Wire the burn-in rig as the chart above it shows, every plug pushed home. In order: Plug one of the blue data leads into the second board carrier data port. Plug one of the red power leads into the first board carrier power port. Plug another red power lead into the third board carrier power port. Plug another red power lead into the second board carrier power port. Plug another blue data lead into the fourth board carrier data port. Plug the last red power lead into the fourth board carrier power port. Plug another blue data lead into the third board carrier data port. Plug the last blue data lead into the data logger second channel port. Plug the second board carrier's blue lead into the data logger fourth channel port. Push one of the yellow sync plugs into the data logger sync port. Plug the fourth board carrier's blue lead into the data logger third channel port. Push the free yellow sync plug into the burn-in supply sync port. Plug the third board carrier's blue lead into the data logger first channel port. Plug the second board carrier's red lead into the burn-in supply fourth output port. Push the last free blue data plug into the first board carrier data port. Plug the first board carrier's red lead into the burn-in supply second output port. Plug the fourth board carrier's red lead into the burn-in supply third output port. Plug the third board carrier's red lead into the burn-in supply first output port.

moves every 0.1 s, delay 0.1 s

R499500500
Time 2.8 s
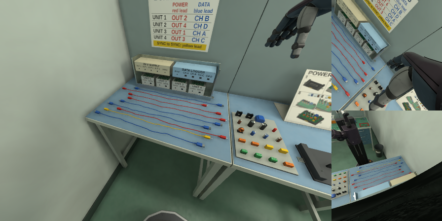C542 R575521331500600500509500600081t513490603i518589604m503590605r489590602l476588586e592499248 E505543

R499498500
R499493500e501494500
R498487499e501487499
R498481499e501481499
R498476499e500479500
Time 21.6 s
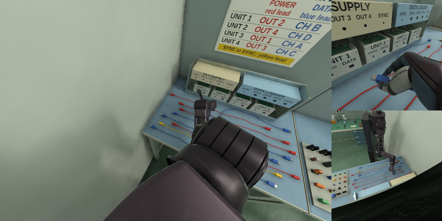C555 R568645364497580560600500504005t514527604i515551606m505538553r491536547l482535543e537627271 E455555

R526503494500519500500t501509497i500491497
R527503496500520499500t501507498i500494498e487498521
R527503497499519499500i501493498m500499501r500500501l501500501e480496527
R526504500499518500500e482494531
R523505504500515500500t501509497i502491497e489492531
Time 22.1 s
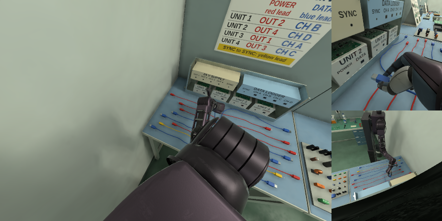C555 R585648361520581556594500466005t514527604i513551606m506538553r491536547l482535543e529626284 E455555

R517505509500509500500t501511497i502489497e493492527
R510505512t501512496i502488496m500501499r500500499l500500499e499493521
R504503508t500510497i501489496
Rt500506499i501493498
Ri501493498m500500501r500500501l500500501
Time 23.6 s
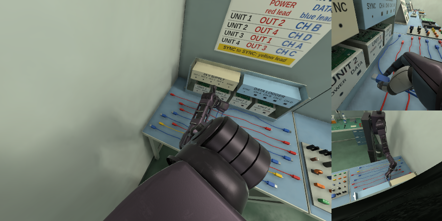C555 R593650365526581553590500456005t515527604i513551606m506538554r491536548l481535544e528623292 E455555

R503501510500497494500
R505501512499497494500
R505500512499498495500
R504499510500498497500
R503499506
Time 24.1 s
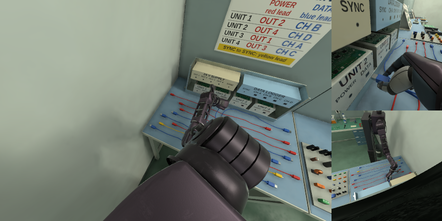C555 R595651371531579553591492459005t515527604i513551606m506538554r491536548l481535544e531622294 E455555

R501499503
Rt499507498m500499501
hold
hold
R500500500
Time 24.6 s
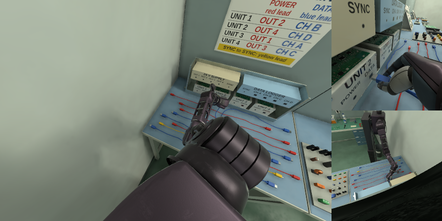C555 R596651372530579554591492460005t514527604i513551606m506537555r491536548l481535544e532621296 E455555

R501500500
R501500501
R501500502
R501499503
R500499502501500499500
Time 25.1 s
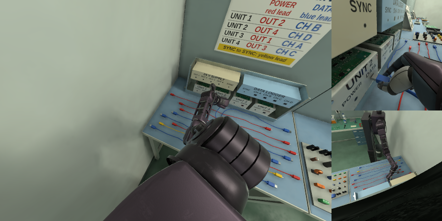C555 R597651373530579554591492460004t514527604i513551606m506537555r491536548l481535544e533620297 E455555

R499500501505501498500
R499501501509502496500
R499501501511502495500
R499501502510501495500t501508498i502491497
R499500502507501497500t502510497i502489496m500501499
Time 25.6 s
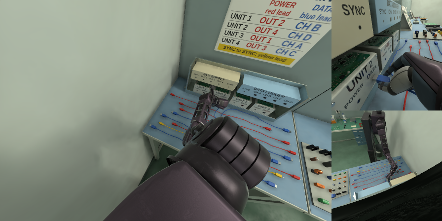C555 R597651374536570562590492457004t513527604i513551606m506537555r491536548l481535544e532621296 E455555

Rt502511497i502488496r500500499l500500499
Rt503513496i502487495
Rt503514496i503485495m500500499
Rt503515495
Rr500501499
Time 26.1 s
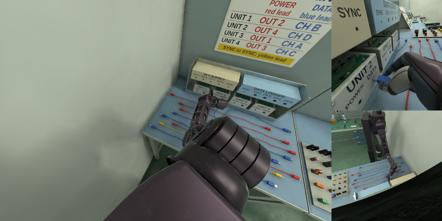C555 R597651374538567564589493456004t513528604i514551606m506538553r491536547l481535543e531622295 E455555

Rt503514495
Ri501484494
R500499503t504520492i503478490
R501499504t505526488i505472486
R501499506t505527487i506472485
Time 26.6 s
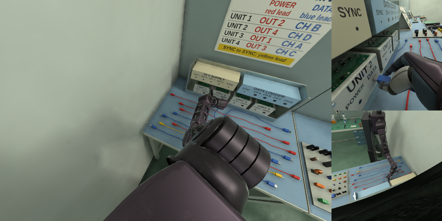C555 R597651375538567564589492455003t512528604i513551605m506537553r491536547l481535543e532622295 E455555

R501499508i506472485
R501499509i506471485
R501500510
R501500510500499499500
R500499512
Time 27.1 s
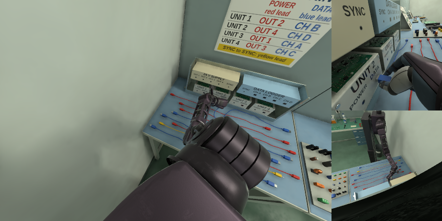C555 R597651377538567564589492455002t512530603i513552606m506537553r491536547l481535543e532621297 E455555

R499500513t507525488
R498501513t505525489
R499500510
R500500506
R502500502
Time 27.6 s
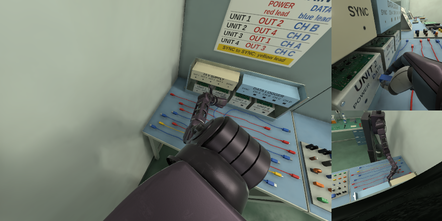C555 R597651378538567564589492455001t510532603i513554606m506537553r491536547l481535543e532620299 E455555

R502500499
R502500498
hold
hold
Rt503521491i504476490
Rt501508497i501490497
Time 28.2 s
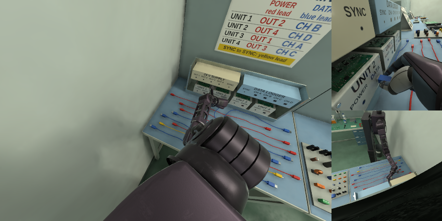C555 R598651376538566565589492456002t511530604i513552606m506537553r491536547l481535543e532621296 E455555

Rt500499500i499501500
Rt500497500i499503500
Rt500496500i500505500
Rt501494500i500505499m500499503r500500501l500500501
Rt502494500i500503499m500499506r500498505l501498504
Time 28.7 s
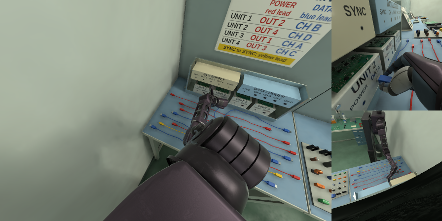C555 R598651376538566565589492456008t511526604i513556606m506537553r491536547l481535543e532621296 E455555

Ri500501500m500499507r500499504l501499503
R498499497t501499501i500499500r500498506l501499505
R494502488502500504500m500500504r500500503
R491504479504500507500l500499503
R492503482503500506500r500500502l500500501
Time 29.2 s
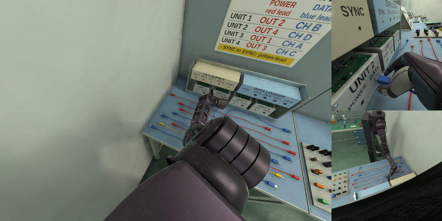C555 R596652373535567566590496456013t513521605i513557605m506536561r492535553l482533548e530623291 E455555

Rl500500501
hold
R500500500
Rt500505500i500495500r500499501
R498499499t500506500
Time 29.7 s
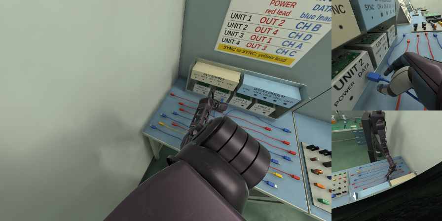C555 R595653370533567567590500456012t513522605i513557605m506536562r492534555l482533550e529624290 E455555

R498498500t500506500i500495500
Rt500506500i501495500
Rt500505500i501495500
Rt500505500i501495500
Rt500506500i500495500
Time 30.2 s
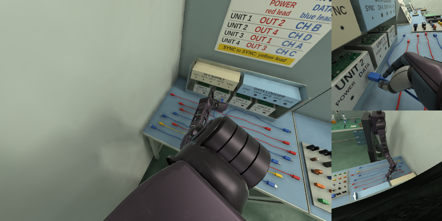C555 R595652370533567567590500456000t513530605i514549606m506536562r492533556l482533550e529624290 E455555

Rt500506500i500495500
Rt500504499i500497499
Rt501512496i502488496m500500499r500500498l501500499
Rt502518493i503482493m500500497l501500498
R500499500t502520492i504480492r500500497
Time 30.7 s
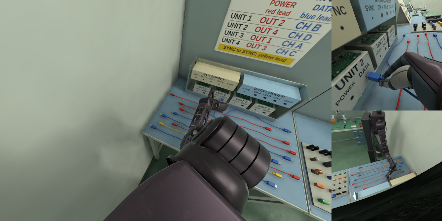C555 R595652370533567567590500456000t513533605i513547606m506536562r492533555l482533549e529624290 E455555

R501497501t502520492m500500497l500500498
R501498504t502520492i501479491m500500497r500500498l500500498
R501500506r500500498
R501500508m500500497r500500498l501500498
R502500510r500500498
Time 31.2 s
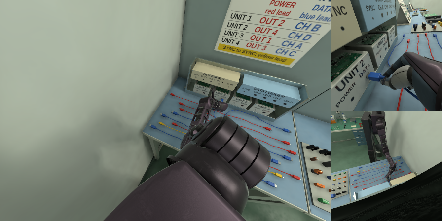C555 R595652371533567567590500456000t511538604i514545606m506536557r492533552l482533546e530623292 E455555

R502500512
R502500514m500500498r500500498l500500498
R502500515
R503499517
R503499517m500501499r500501499l500501499
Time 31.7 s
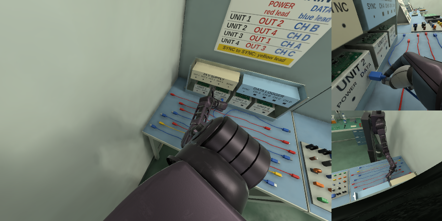C555 R596653373533567566589500455000t510539603i514545606m506536554r492533549l482533544e531622295 E455555

Rr500501499
R502496510m500501499
R501495503r500501499l500501500
R500494499
R499493496
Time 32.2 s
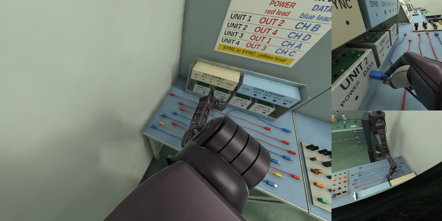C555 R596654373533567566589500455000t509540603i514544606m506538553r492534548l482534543e530622294 E455555

R499494496r499501499
hold
R499495497
Rr500501499
hold
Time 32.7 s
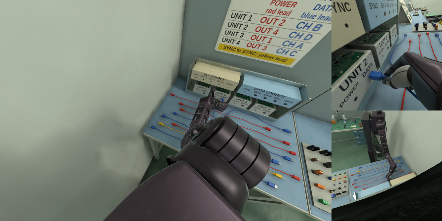C555 R596653371533567567590500456000t509540603i514544606m506538553r491535547l482535543e529623291 E455555

Rt505508496i502487494m500500501r500500501l500500501
Rt504494500i500501498m500499504r500499503l501499503
Rt504484501i499512500m500500506r500498507l500499504
Rt505482501i499513500m500498507r500499505
Rt504484501i499514500m500500503
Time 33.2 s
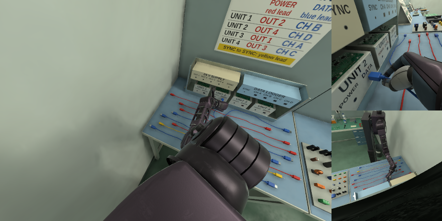C555 R596652371533567567590500456000t510534603i514546605m506537557r492535550l482534546e529623291 E455555

Rt501492500i499506500m499500502r500500502l500500501
R499501500t500498500m499500502l500500501
Rt499501500i500499500m500500502r500500502l500500501
R498501497l500500501
R498502496i500499500r500500501
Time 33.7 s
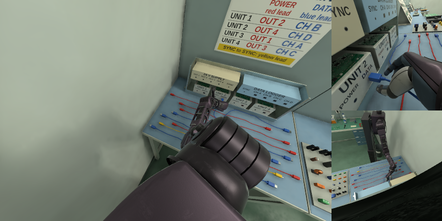C555 R596652372533567567590500456014t513521604i513558605m505536562r492534554l481534548e529623291 E455555

R498501497
hold
R499500499
hold
Rt500504500i500496500l501499502
R500498500
R500496500t500504500i500495500l501499501
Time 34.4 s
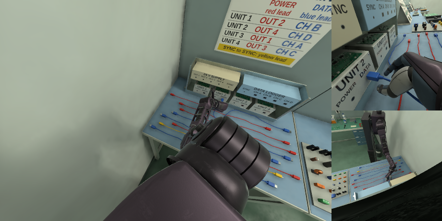C555 R595653371533567567590500456012t513522604i513557605m506536562r492534555l482534549e529623291 E455555

R500496500t500503500i500495500
Rt500503500i501495500
Rt500503500i501495500
Rt500504500i501495500
Ri501495500
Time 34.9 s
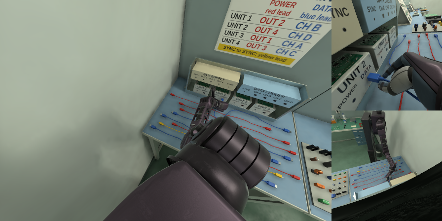C555 R596652371533567567590500456003t513528604i514549605m506537562r492534555l482533550e529623291 E455555

Rt500504500i500495500
R499499500t500504500i500498500
Rt499500500i500498499
R499500501t500505498i501492497
R500500502t501512496i502485495m500500497r500500497l500500498
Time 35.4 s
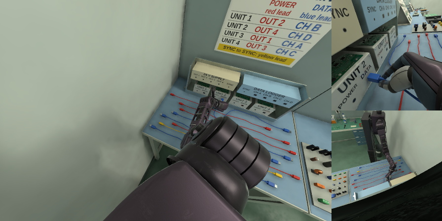C555 R596652371533567567590500456000t512530605i514546606m506537562r492534555l482533550e529623291 E455555

R500501504t502517494i503482493
R499501506t502517494i503482492l501500498
R500501508t503517493i504481491m500500497r500500498l501500498
R501500510r500500498
R501499512m500500497r500500498l500500498
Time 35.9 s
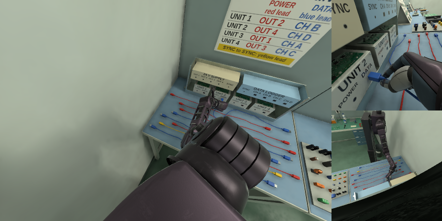C555 R596653373533567566590500455000t511535603i514543605m506537558r492534552l483533547e530622294 E455555

R501499514m500500497r500500498l500500498
R502499514
Rt504513495m500500498r500500498l500500498
R501498510
R500497506m500501498r500501498l500501499
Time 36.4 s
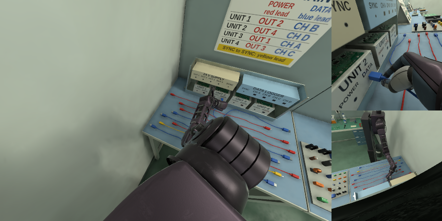C555 R596653374533567566589500455000t510536603i514543605m506537555r492534550l482533545e531622296 E455555

R500496502
R499496499
R499496498
Rr500501499l500501499
hold
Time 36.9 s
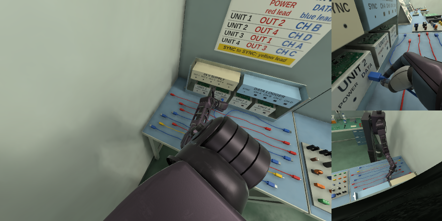C555 R596653371533567567590500456000t512535603i514543605m506538553r492535548l482534544e529623292 E455555

Rt503512495i503484493
hold
R498497500t502507497i502490495m500500502r500500501l500500501
Rt501495500i500503499m500499506r500499503l501498502e504500499
Rt501487501i499514500m500500507r500498507l500499504
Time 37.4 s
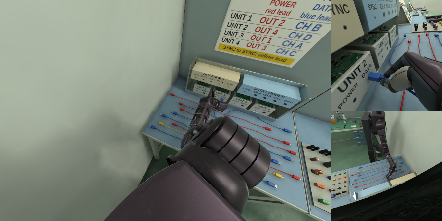C555 R596652371533567567590500456000t512535603i514543605m506538554r492535548l482535543e530623291 E455555

R499497499t501485501i499516500m500499507
Rt501487501i499516500l500499503
Rt500494501i499508500m500499503r500500503l500500501
Ri500501500l501499503
R499500498
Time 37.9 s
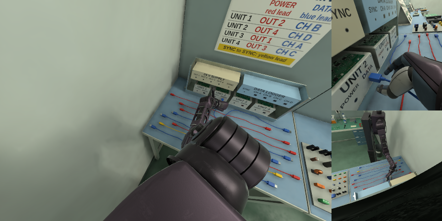C555 R596652372533567567590500456016t513519604i513561605m506536562r492533554l482533547e530623291 E455555

R496497493t500501500
R493493487l500500501
R489489481498497499500
R485488477495493498500
R485490480492489497500
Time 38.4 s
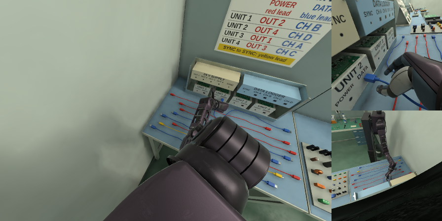C555 R593649367532567567590499457015t513520605i513559605m506536562r492533556l482533550e528625286 E455555

R487494486491487496500
R489497491490486495500
R489498493490485495500
R490498494490485495500
R490498494490485496500
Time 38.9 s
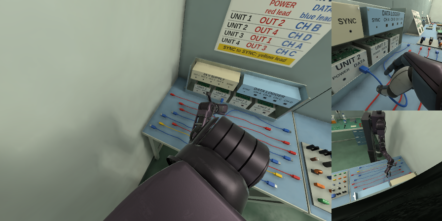C555 R586646359521577560598486484015t513520605i513559605m506536562r492533556l482533550e530628272 E455555

R490498494489485496500e518500485
R490498494489485496500
R490499495490485496500
R490499495490485495500
R490498495490486495500
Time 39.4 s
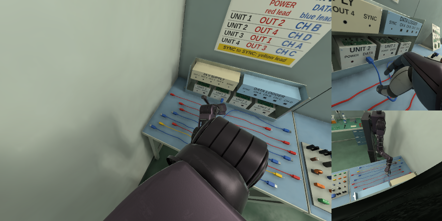C555 R580646356512587549596478515015t513520605i513559605m506536562r492533556l482533550e538627265 E455555

R489498495490485495500
R489498495490485495500
R489498495490485495500
R489499495490486495500
R488499495491486495500e519494493
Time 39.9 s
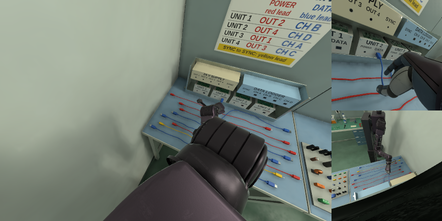C555 R575646353510593536587475542015t513520605i513559605m506536562r492533556l482533550e545626261 E455555

R487499495491485494500
R487499494491485494500
R487499494491485493500
R486499495491485493500
R485499495492485493500
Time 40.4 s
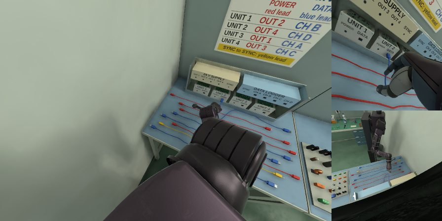C555 R569646350513597522569475568015t513520605i513559605m506536562r492533556l482533550e554623257 E455555

R485499494493485493500
R484499494493485492500
R484499494493485492500
R483499494494485491500
R482500494495484491500e514492499
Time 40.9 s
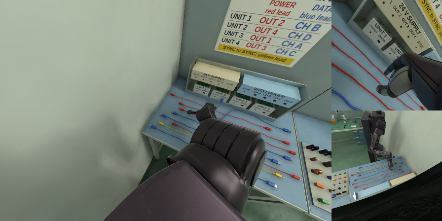C555 R561645347523596513541478589015t513520605i513559605m506536562r492533556l482533550e562619256 E455555

R482500494495484491500
R482500494496485491500
R481500494496485490500
R481500494497485490500
R481500494497484490500
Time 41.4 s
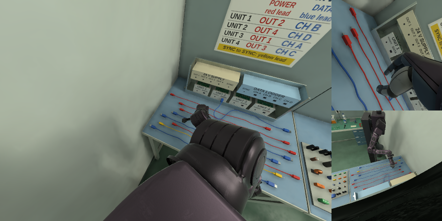C555 R552645343537592514510481598015t513520605i513559605m506536562r492533556l482533550e567616255 E455555

R481500494497485490500
R480500495497485490500
R480500495498485490500e503499503
R480500495498485489500e496502499
R479500495498485489500e491505496
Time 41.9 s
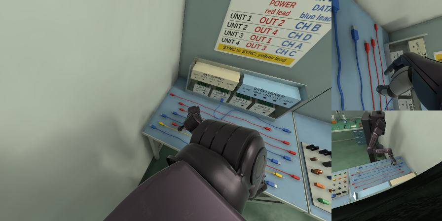C555 R543645341549584522479487597015t513520605i513559605m506536562r492533556l482533550e568615256 E455555

R478500496499485489500e490506496
R477500497500485489500e494505500
R477500498501486489500e498502505
R477500499501486489500e495503504
R479500499501487490500e491505499
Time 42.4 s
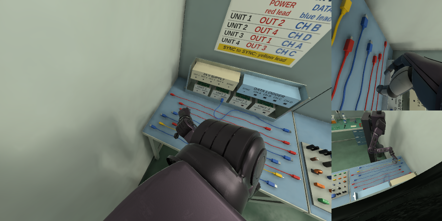C555 R533645340557574535454494589015t513520605i513559605m506536562r492533556l482533550e565617256 E455555

R482500498501489492500e492504499
R489500498500494495500
R496500499500498498500
R499500500
hold
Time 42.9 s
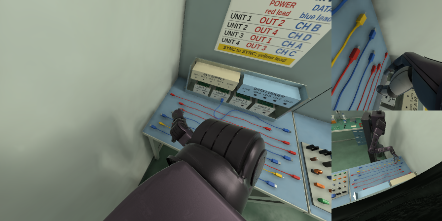C555 R526644339560567545440500580015t513520605i513559605m506536562r492533556l482533550e563619256 E455555

hold
B500499496
B501499488
B502498478
B503497468
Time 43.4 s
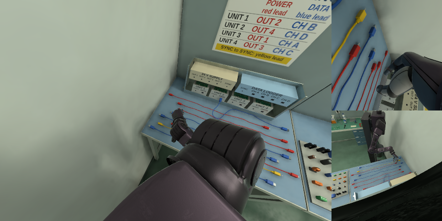C555 R526644339560567545440500580015t513520605i513559605m506536562r492533556l482533550e562619257 E455555

B504495460
B505494452
B506494444
B507493437
B507492431
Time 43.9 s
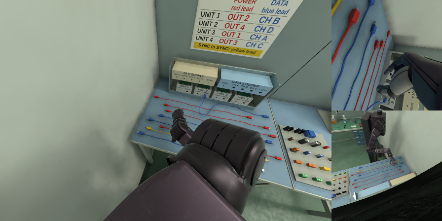C555 R526644339560567545440500580015t513520605i513559605m506536562r492533556l482533550e563619256 E455555

B507491426
B507491423
B508491421
B508491419
B508491417
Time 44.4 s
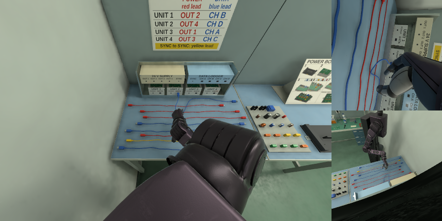C555 R526644339560567545440500580015t513520605i513559605m506536562r492533556l482533550e563619256 E455555

B507491419
B508491420
B508491425
B507492428
B506492433
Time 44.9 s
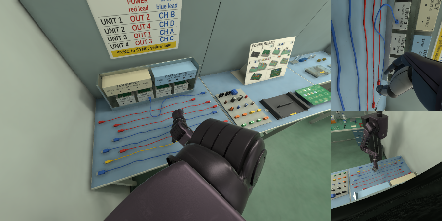C555 R526644339559567545440500580015t513520605i513559605m506536562r492533556l482533550e562619257 E455555

B506493439
B505494446
B505495454
B504496462
B503497471
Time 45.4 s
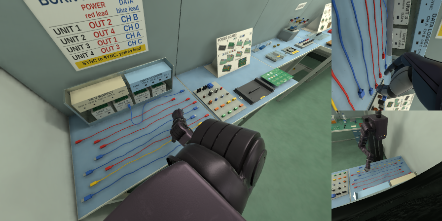C555 R526644339559567545440499580015t513520605i513559605m506536562r492533556l482533550e562619256 E455555

B502498481
B501499490
hold
hold
hold
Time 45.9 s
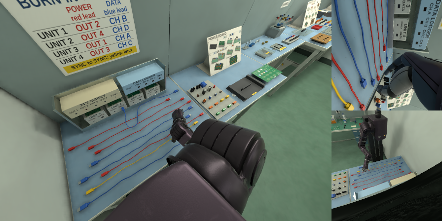C555 R526644339560567545440500580015t513520605i513559605m506536562r492533556l482533550e563619256 E455555

hold
R499500501
R499500507
R499500516
R498501530
R498502542
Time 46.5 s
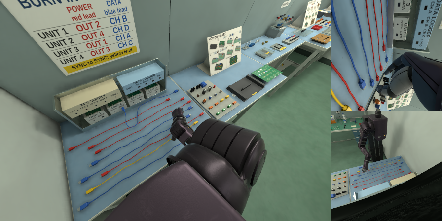C555 R526645344560567545440500580015t513520605i513559605m506536562r492533556l482533550e561620263 E455555

R498501549
R498500553
R498502554
R498505553500499500500
R500510551
